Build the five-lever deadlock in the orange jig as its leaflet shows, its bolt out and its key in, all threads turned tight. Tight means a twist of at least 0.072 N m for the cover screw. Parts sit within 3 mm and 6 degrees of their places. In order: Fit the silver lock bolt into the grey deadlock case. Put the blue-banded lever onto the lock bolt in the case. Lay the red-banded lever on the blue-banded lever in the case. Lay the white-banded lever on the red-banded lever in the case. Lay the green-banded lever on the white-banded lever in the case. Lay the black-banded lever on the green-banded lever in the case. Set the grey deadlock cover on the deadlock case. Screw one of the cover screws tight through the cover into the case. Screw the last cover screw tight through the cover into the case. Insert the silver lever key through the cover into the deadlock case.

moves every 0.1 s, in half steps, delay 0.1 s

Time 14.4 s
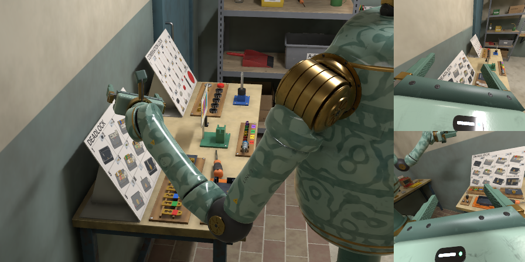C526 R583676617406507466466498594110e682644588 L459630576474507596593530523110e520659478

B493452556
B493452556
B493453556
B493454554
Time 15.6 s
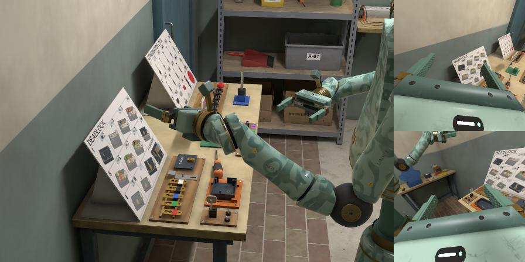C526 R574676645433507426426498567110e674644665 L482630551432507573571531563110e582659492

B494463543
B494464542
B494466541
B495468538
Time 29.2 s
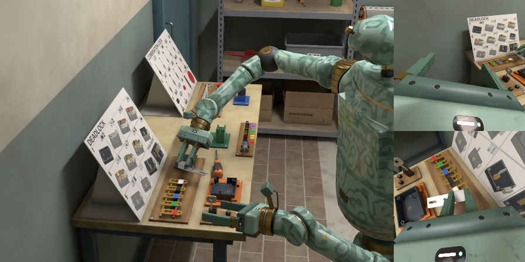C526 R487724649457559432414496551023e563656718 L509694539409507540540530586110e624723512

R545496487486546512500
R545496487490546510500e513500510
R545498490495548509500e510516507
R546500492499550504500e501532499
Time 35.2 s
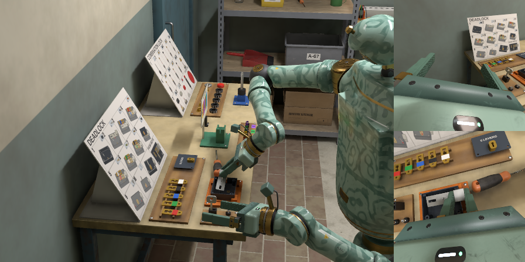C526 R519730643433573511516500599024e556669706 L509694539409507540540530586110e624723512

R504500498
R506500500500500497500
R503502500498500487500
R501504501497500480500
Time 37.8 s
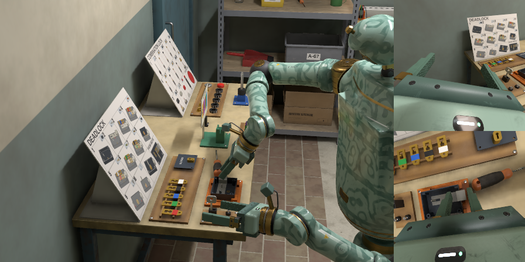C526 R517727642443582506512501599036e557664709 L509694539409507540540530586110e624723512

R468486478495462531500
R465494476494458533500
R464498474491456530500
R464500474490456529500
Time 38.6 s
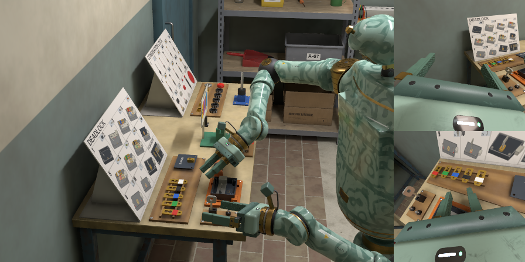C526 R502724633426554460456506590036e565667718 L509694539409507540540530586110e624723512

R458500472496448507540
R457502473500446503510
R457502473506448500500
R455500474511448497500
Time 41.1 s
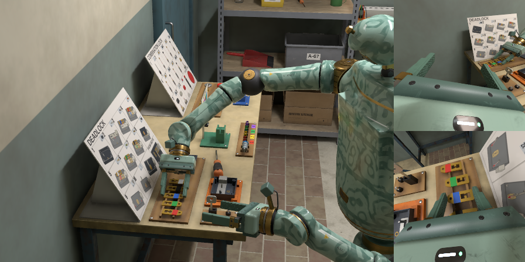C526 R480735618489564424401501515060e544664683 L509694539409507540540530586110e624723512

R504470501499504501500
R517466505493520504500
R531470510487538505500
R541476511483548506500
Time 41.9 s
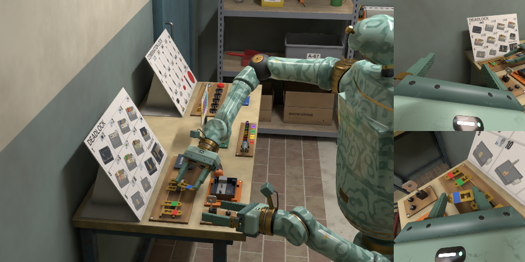C526 R491727621449552431420500560060e554659706 L509694539409507540540530586110e624723512

R543498513496552504500e526548522
R543500513500552503500
R541498511501554501500
R540498513504554496500
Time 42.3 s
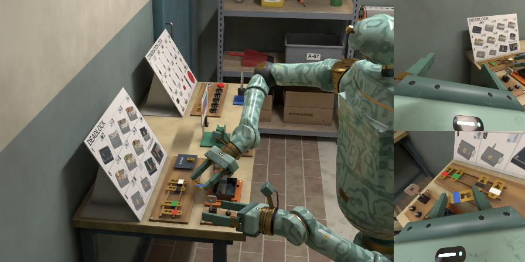C526 R501727624424550459453501588060e559671711 L509694539409507540540530586110e624722512

R540500513504552493500
R540502513504552490500
R540502513504552487500e481542447
R539504512504550484500e481540444
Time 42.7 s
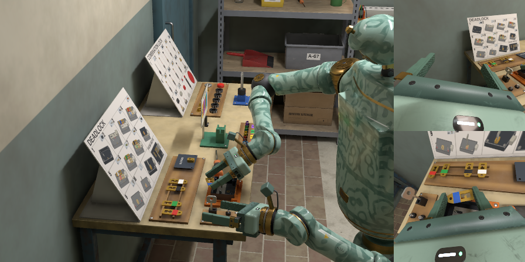C526 R509728627418556487485501599060e558677705 L509694539409507540540530586110e624722512

R536508509504548484500
R526510505501534490500
R511510502501518496500
R504508501
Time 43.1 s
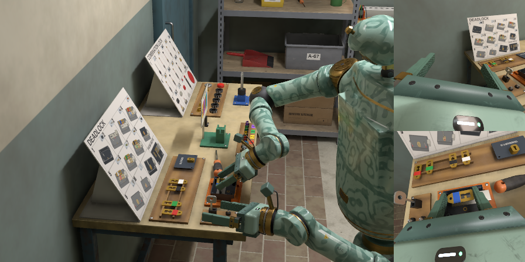C526 R515729629424564510514500599060e555686695 L509694539409507540540530586110e624723512

hold
R500500500500500500500
hold
hold
R500498500
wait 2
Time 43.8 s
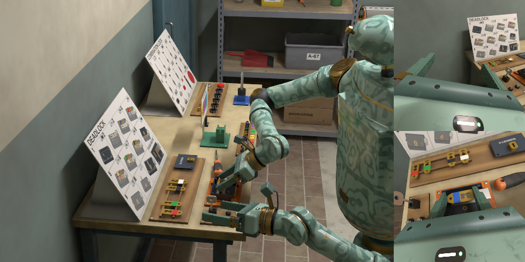C526 R516730629424564512515500599060e555687694 L509694539409507540540530586110e624723512

hold
R500500500499500499500
R501500501497500497500
R500504503
R501508501
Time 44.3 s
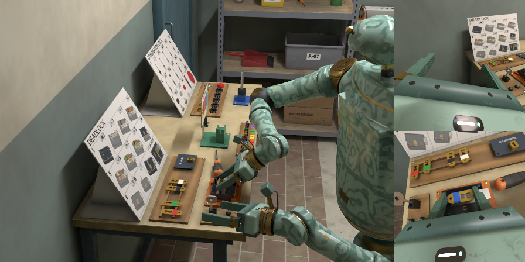C526 R516730629425565511515501599060e555686695 L509694539409507540540530586110e624723512

R501510501
R501508499
R501508499
R500510500
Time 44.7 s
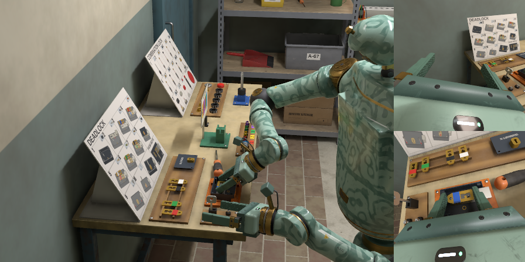C526 R516732629425565511515501599060e556687695 L509694539409507540540530586110e624723512

R500510500
R501508501
R501508501
R501506501
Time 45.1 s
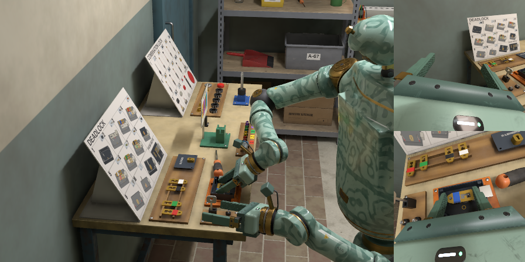C526 R516735629425565511515501599060e556688694 L509694539409507540540530586110e624723512

hold
R501500499
hold
hold
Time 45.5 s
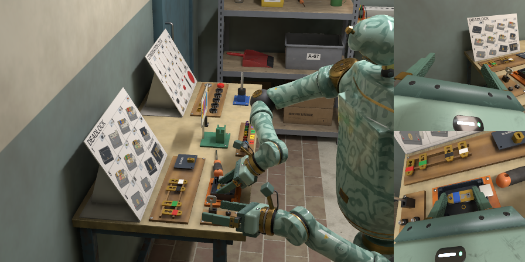C526 R516735629425565511515501599060e556688694 L509694539409507540540530586110e624723512

hold
R500498500499500501510
R500498500500500500506
hold
R500500500
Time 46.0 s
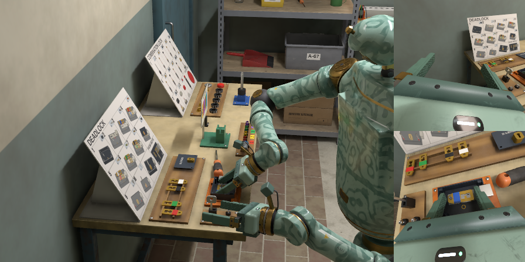C526 R516735629425565511515501599066e556688694 L509694539409507540540530586110e624723512

R500490500
R500474500
R497458497500496503500
R491448492500490506500
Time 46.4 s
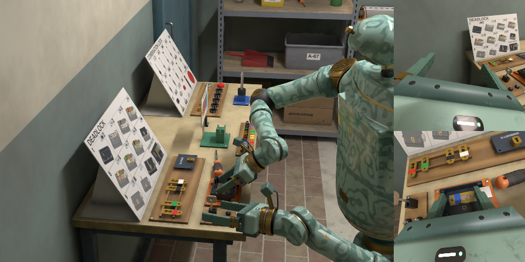C526 R515732629425565511515501599066e556687695 L509694539409507540540530586110e624723512

R481456482499478507500
R468474470499462513500
R461488463498452517500
R459496462496448516500
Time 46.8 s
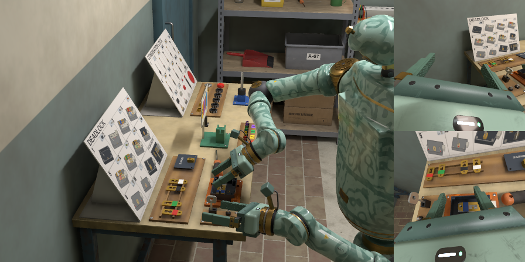C526 R510724624420559494494502600066e555681698 L509694539409507540540530586110e624723512

R458498460496446513500
R459500459495446511500
R459502459495446509512e498464514
R458502460497446506500
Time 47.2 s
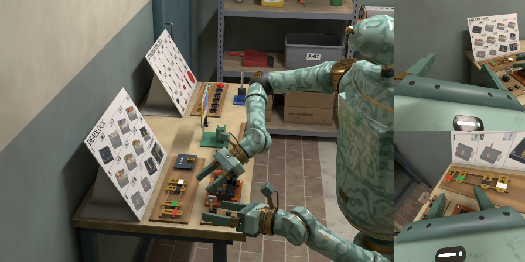C526 R501724615423551462457503590067e555674704 L509694539409507540540530586110e624723512

R456500462500446503500
R458500460500446500500
R458500460501446499500
R456502462506446497500
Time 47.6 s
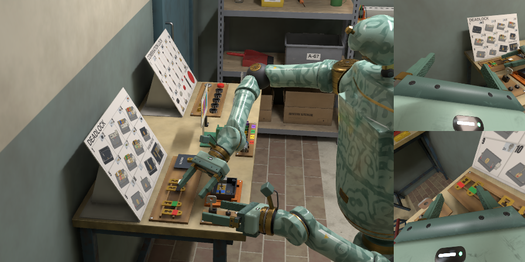C526 R492724606443549434425502566078e552666702 L509694539409507540540530586110e624723512

R456506462508448497500
R456514465511450497500
R464520469511456497500
R472518474508464497500
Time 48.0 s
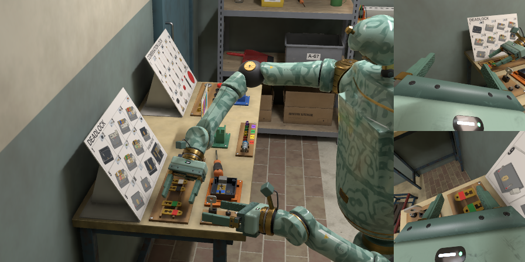C526 R482727598472555421406500533078e544658685 L509694539409507540540530586110e624723512

R484512482504478498500
R493504493503492500500
hold
R501498501
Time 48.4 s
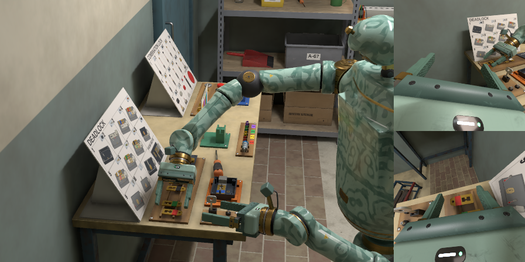C526 R479729595484558420402500520078e542661671 L509694539409507540540530586110e624723512

hold
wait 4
R501498501
hold
hold
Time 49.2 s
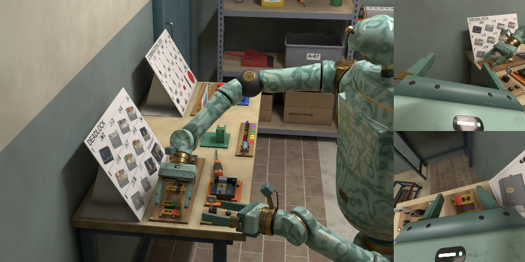C526 R479729595484558420402500520078e542661672 L509694539409507540540530586110e624723512

hold
R503508500
R504518498497500500500
R503522500
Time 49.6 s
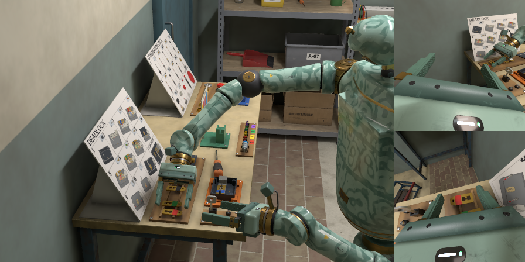C526 R480731595484557420402500520078e542661672 L509694539409507540540530586110e624723512

R500520500
R501512499
R501506499500500500472
hold
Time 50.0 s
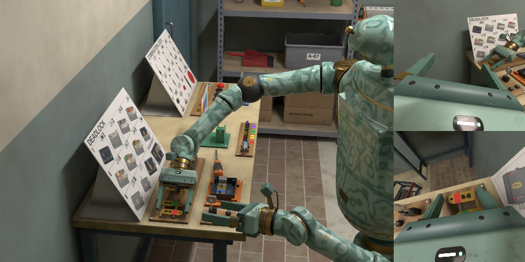C526 R480734595484557419402500520078e542665671 L509694539409507540540530586110e624723512

hold
hold
hold
hold
hold
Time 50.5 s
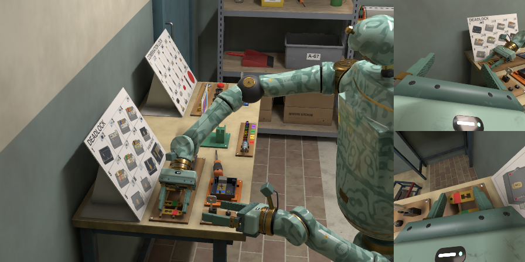C526 R480735595484557419402500520060e542666671 L509694539409507540540530586110e624723512

hold
R501496501
R501484501
R503472503500504500500
R516468515497520500500
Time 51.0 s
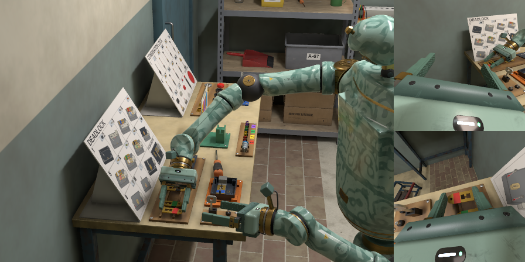C526 R480732595483557419402500521060e542665671 L509694539409507540540530586110e624723512

R531470529493536502500
R541478536490544505500
R545488537490548505500
R546494535493550504500
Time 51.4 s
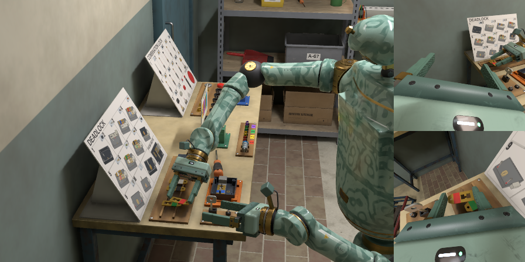C526 R486727601461552424411500546060e545659688 L509694539409507540540531586110e624723512

R545498537494550503500
R544498538497550503500
R542498540497550503500e534558532
R542498540500552503500
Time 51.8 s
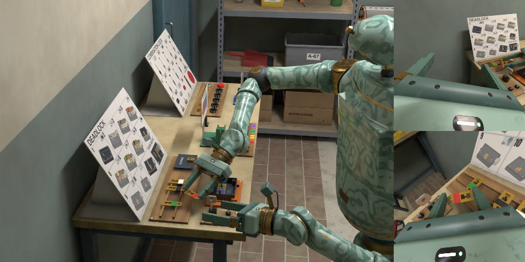C526 R495727610435550443435501576060e553669702 L509694539409507540540530586110e624723512

R541500538501552501500
R542500537501552499500
R542500537501552496500
R541500538503552494500
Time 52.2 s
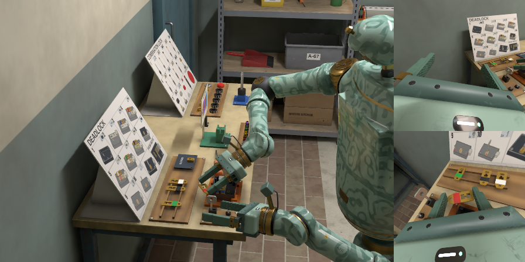C526 R504727619418550472468501595060e558680704 L509694539409507540540530586110e624723512

R542504537504550493500
R542508537503550491500
R538510533501548493500
R525512520501532496500
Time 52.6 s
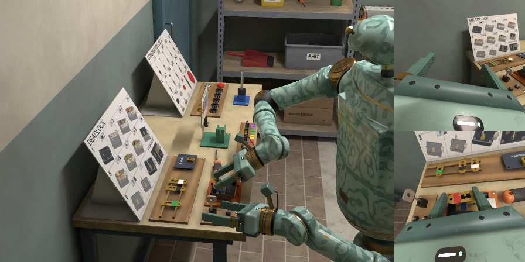C526 R513727627417556503504501600060e560690699 L509694539409507540540530586110e624723512

R513514510501516496500
hold
R501502499500502500500
hold
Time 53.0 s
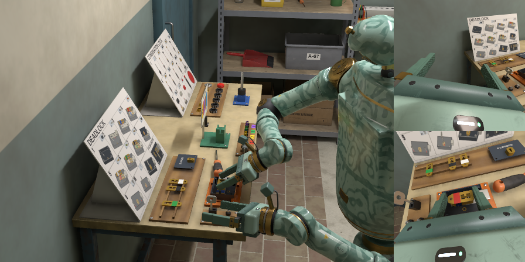C526 R516730630419558513515500599060e562697695 L509694539409507540540530586110e624723512

R501500499
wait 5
R500500500
R499500501499498499500
R499502501497498497500e496488504
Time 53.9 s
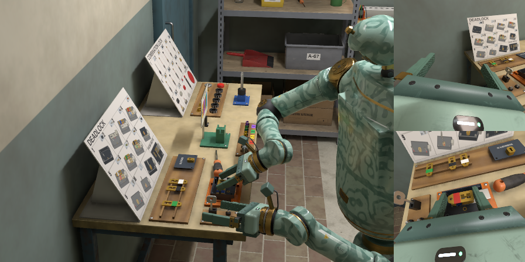C526 R516730629419558512515500599060e562697695 L509694539409507540540530586110e624723512

R501506501e497492503
R501508501
R500508500
R500508500
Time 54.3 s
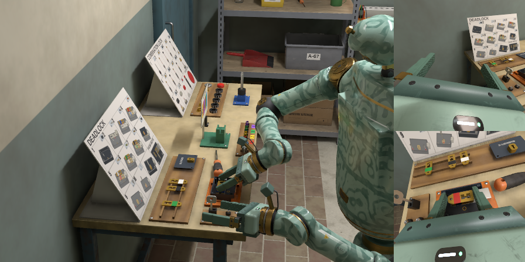C526 R516731629420559511515501599060e562696695 L509694539409507540540530586110e624723512

R500508500
R501508501
R501510501
R500508500
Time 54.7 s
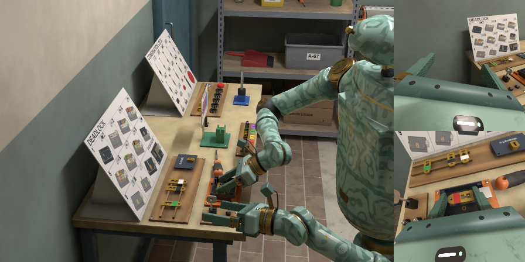C526 R516733630420559511515501599060e562696695 L509694539409507540540530586110e624723512

R501504499
hold
R501500501
hold
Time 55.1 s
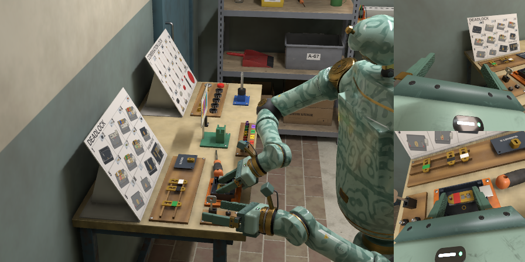C526 R516734629420559511515501599060e562697695 L509694539409507540540530586110e624723512

hold
hold
R501498499500500500510
R500498500500500500506
R500500500
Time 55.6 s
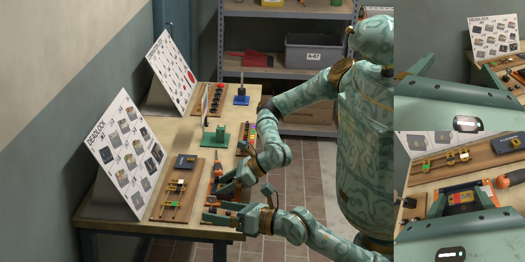C526 R516734629420559511515501599070e562696695 L509694539409507540540530586110e624723512

hold
R503490500
R503474500
R497460503501494501500
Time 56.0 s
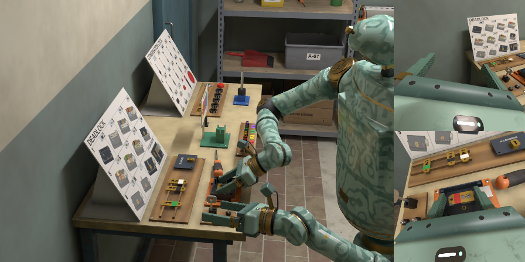C526 R516733629420559511515501599066e562696695 L509694539409507540540530586110e624723512

R487452505502484504500
R478460506500472508500
R471478511499460510500
R466492512499450510500
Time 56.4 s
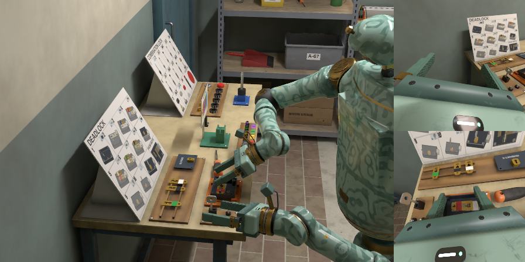C526 R512725630417555499500501600066e561690701 L509694539409507540540530586110e624723512

R464498512500448508500
R464500512500446508500
R465500511500446506500
R465500511500446503512
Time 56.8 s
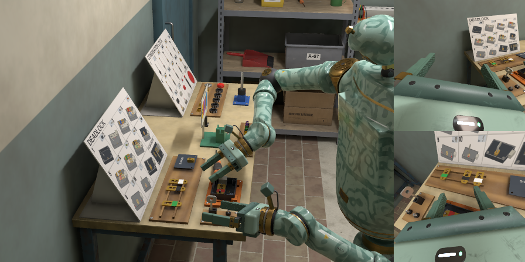C526 R504724633420550467462499593066e566676716 L509694539409507540540530586110e624723512

R464500512500446500500
R464502515500446497500
R465500514503446494500
R464498512505448494500
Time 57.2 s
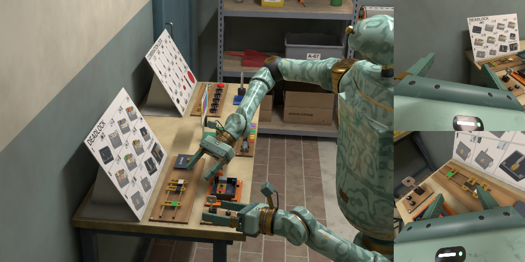C526 R496725635439550439429499571078e568666722 L509694539409507540540530586110e624723512

R459496514508450494500
R461504515511450494500e443444432
R464514515514448494500e447490431
R471524511513454493500e456522433
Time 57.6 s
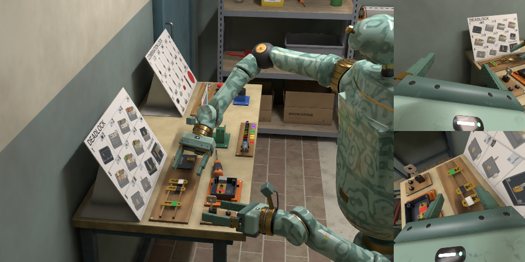C526 R488725638467556424408498539078e557651711 L509694539409507540540530586110e624722512

R475526509511462494500e461534436
R483516506508476497500e475528454
R494508503504488498500e491514478
Re498506496
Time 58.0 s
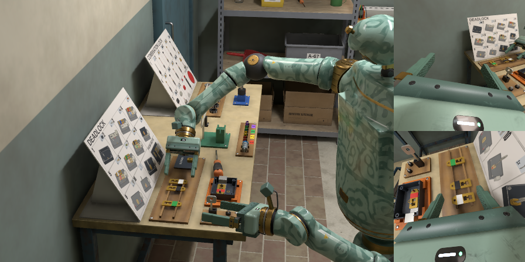C526 R483730639488563423401500515078e549656698 L509694539409507540540530586110e624723512

hold
hold
hold
R499508499
R496520499499502499500
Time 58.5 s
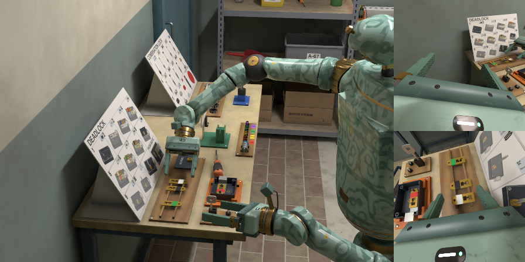C526 R483730639489563423401500514078e549657698 L509694539409507540540530586110e624722512

R497524500
R499522499e501528499
R501514499
R501506501499500501472
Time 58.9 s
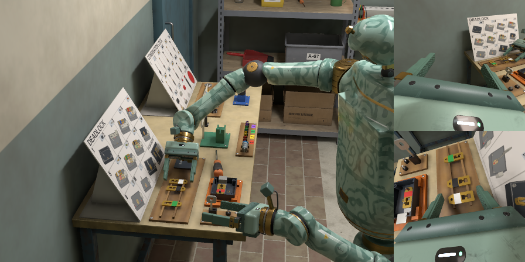C526 R482735639489562423401501515078e549662696 L509694539409507540540530586110e624723512

hold
hold
hold
R500496500
R500484500
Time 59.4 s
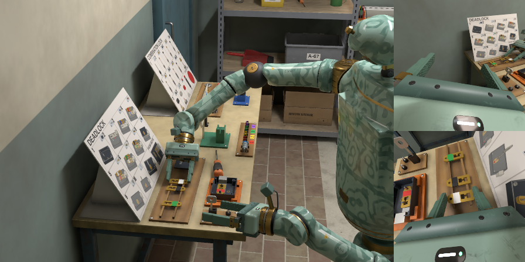C526 R482735639488562422401500515060e549663697 L509694539409507540540530586110e624723512

R504470498500504500500
R515468495494520500500
R529472492489538503500
R538478489486548506500
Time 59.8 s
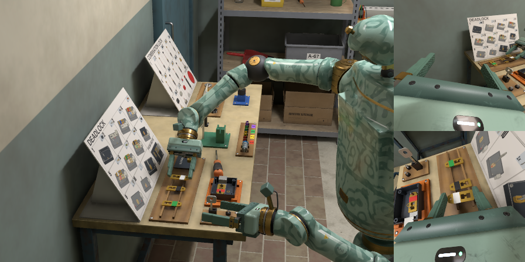C526 R484730638480560422403500525060e551659701 L509694539409507540540530586110e624723512

R539486487486550506500
R541494486489552506500
R541498486492552506500
R541498486495552506500
